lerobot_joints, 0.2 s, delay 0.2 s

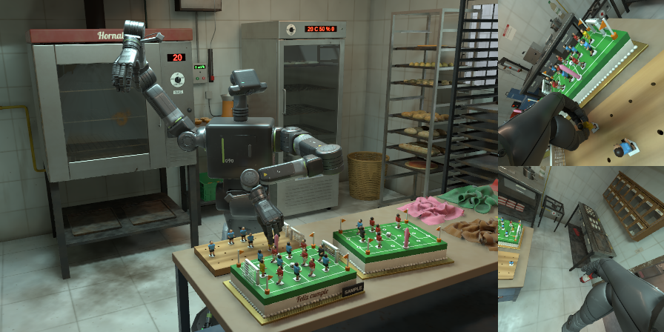R joints 1 142 38 72 -50 91 -165, 377 -335 590, 0 0 -100, 100 0 0, 96, tips 15 -12 123, 21 106 124, 4 106 125, -13 107 122, -28 104 102. L joints 92 30 -101 106 55 -102 106, 478 166 71, -12 17 -98, -83 -56 0, 7, tips 16 -35 124, 23 -57 125, 6 -56 125, -10 -40 62, -21 -39 56. Torso joints 291. Base. Camera 1995 283 756, -96 -12 -26, -12 99 -1
{"right_j1.pos": 0.9, "right_j2.pos": 142.2, "right_j3.pos": 37.7, "right_j4.pos": 71.5, "right_j5.pos": -49.6, "right_j6.pos": 90.5, "right_j7.pos": -164.7, "right_grip.pos": 100, "right_thumb_x.pos": 14.9, "right_thumb_y.pos": -12.0, "right_thumb_z.pos": 123.1, "right_index_x.pos": 21.1, "right_index_y.pos": 105.6, "right_index_z.pos": 124.2, "right_middle_x.pos": 3.9, "right_middle_y.pos": 106.3, "right_middle_z.pos": 125.3, "right_ring_x.pos": -12.5, "right_ring_y.pos": 106.7, "right_ring_z.pos": 121.6, "right_little_x.pos": -28.2, "right_little_y.pos": 104.4, "right_little_z.pos": 102.2, "left_j1.pos": 91.5, "left_j2.pos": 30.2, "left_j3.pos": -100.8, "left_j4.pos": 106.0, "left_j5.pos": 54.9, "left_j6.pos": -102.5, "left_j7.pos": 106.2, "left_grip.pos": 7, "left_thumb_x.pos": 15.5, "left_thumb_y.pos": -35.0, "left_thumb_z.pos": 123.7, "left_index_x.pos": 23.4, "left_index_y.pos": -57.5, "left_index_z.pos": 125.4, "left_middle_x.pos": 6.1, "left_middle_y.pos": -56.5, "left_middle_z.pos": 125.1, "left_ring_x.pos": -10.0, "left_ring_y.pos": -40.0, "left_ring_z.pos": 61.7, "left_little_x.pos": -20.8, "left_little_y.pos": -39.5, "left_little_z.pos": 56.0, "t1.pos": 290.9, "forward.pos": 0.0, "left.pos": 0.0, "turn_left.pos": 0.0}

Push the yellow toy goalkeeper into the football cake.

{"right_j1.pos": 0.9, "right_j2.pos": 142.3, "right_j3.pos": 37.8, "right_j4.pos": 71.3, "right_j5.pos": -49.6, "right_j6.pos": 90.7, "right_j7.pos": -164.8, "right_grip.pos": 100, "right_thumb_x.pos": 14.9, "right_thumb_y.pos": -12.0, "right_thumb_z.pos": 123.1, "right_index_x.pos": 21.1, "right_index_y.pos": 105.6, "right_index_z.pos": 124.3, "right_middle_x.pos": 3.9, "right_middle_y.pos": 106.3, "right_middle_z.pos": 125.3, "right_ring_x.pos": -12.6, "right_ring_y.pos": 106.7, "right_ring_z.pos": 121.6, "right_little_x.pos": -28.2, "right_little_y.pos": 104.3, "right_little_z.pos": 102.2, "left_j1.pos": 94.8, "left_j2.pos": 30.6, "left_j3.pos": -100.0, "left_j4.pos": 107.0, "left_j5.pos": 57.9, "left_j6.pos": -103.8, "left_j7.pos": 105.3, "left_grip.pos": 0, "left_thumb_x.pos": 17.3, "left_thumb_y.pos": -50.4, "left_thumb_z.pos": 117.9, "left_index_x.pos": 21.9, "left_index_y.pos": -49.1, "left_index_z.pos": 122.4, "left_middle_x.pos": 5.5, "left_middle_y.pos": -47.9, "left_middle_z.pos": 121.2, "left_ring_x.pos": -10.0, "left_ring_y.pos": -40.5, "left_ring_z.pos": 58.5, "left_little_x.pos": -20.9, "left_little_y.pos": -39.7, "left_little_z.pos": 53.7, "t1.pos": 290.0, "forward.pos": 0.0, "left.pos": 0.0, "turn_left.pos": 0.0}
